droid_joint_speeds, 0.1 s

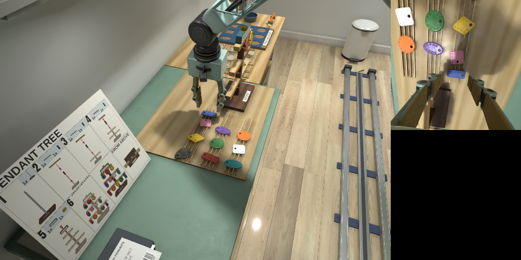R joints 7 52 81 -13 44 80, 948 -172 929, 4 -17 -99, 98 21 0, 71. Torso joints 160. Base. Camera 479 644 1656, 40 -61 -68, -84 -55 0

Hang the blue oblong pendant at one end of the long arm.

[0.03, 0.10, 0.00, -0.02, -0.10, 0.00, 0.59, 0.000, 0.000, 0.000, 0.00]
